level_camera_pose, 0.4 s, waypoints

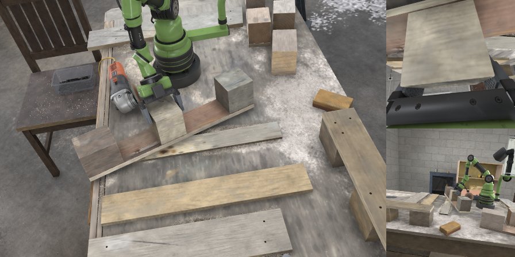R -191 818 815, 24 83 -51, 89 2 45, 94. Camera 921, -9 74 67, 99 13 0
R452705454524583449589502545094

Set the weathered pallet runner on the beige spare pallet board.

R452705454523583449589502545054
